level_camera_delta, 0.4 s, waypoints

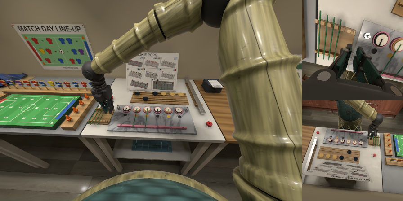R -246 420 414, 1 100 0, 100 -1 -5, 15. Camera 502, 0 66 76, 100 0 0

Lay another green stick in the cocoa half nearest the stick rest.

R444520508501500501500
